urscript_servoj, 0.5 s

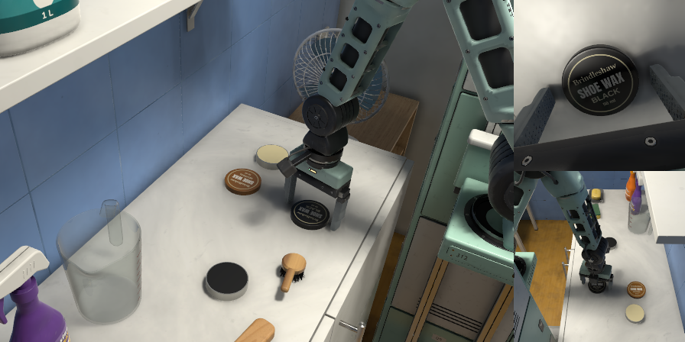R joints 83 26 -6 139 18 15 -93, 238 -448 18, 3 -1 -100, -22 -98 0, 100. Torso joints 652. Camera 1009 -213 725, -71 -33 -61, -46 88 6
servoj([1.4443, 0.4547, -0.1069, 2.4274, 0.3132, 0.2640, -1.6191])
rq_move(23)
set_torso([0.652])

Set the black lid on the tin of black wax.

servoj([1.4477, 0.4642, -0.1008, 2.4278, 0.3170, 0.2540, -1.6206])
rq_move(116)
